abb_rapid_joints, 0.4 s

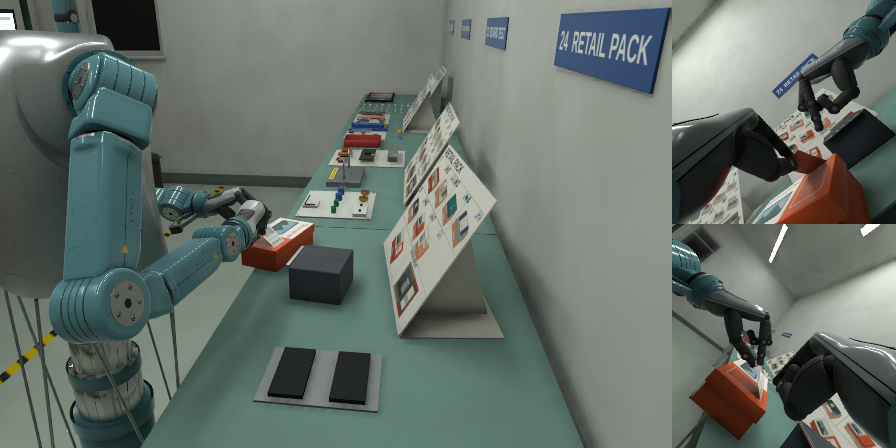R joints -23 32 -23 129 5 -7 10, 348 -101 108, 59 41 -70, 57 39 72, 0, tips 21 44 81, 17 48 124, 6 43 74. L joints 2 24 -45 109 -11 3 25, 379 -33 102, 54 -62 -57, -37 44 -82, 0, tips 15 -37 124, 17 -49 125, 6 -44 66. Torso joints 363. Base. Camera -151 -1035 537, 56 74 -37, 80 -60 -1
T_ROB_R: MoveAbsJ [-22.8,32.0,-22.7,128.7,4.6,-6.9,10.4], vmax, fine, tool0;
T_ROB_R: g_MoveTo 0.0;
T_ROB_R: Set_thumb [21.3,44.4,80.8];
T_ROB_R: Set_index [17.3,47.5,124.5];
T_ROB_R: Set_middle [5.8,43.3,74.2];
T_ROB_L: MoveAbsJ [1.7,24.0,-45.0,109.4,-10.8,2.5,24.5], vmax, fine, tool0;
T_ROB_L: g_MoveTo 0.0;
T_ROB_L: Set_thumb [15.2,-37.0,124.0];
T_ROB_L: Set_index [17.0,-48.7,124.8];
T_ROB_L: Set_middle [6.5,-43.8,66.4];
Set_torso [362.9];
Set_base [0.0,0.0,0.0];

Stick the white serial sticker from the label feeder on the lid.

T_ROB_R: Set_thumb [21.9,44.8,81.3];
T_ROB_R: Set_index [17.3,47.8,124.4];
T_ROB_R: Set_middle [5.8,43.3,74.1];
T_ROB_L: MoveAbsJ [3.7,27.2,-47.6,112.9,-10.0,-5.3,25.2], vmax, fine, tool0;
T_ROB_L: Set_thumb [15.6,-41.9,122.6];
T_ROB_L: Set_index [17.6,-44.0,123.6];
T_ROB_L: Set_middle [6.5,-43.7,66.8];
Set_base [-0.1,-0.2,0.0];
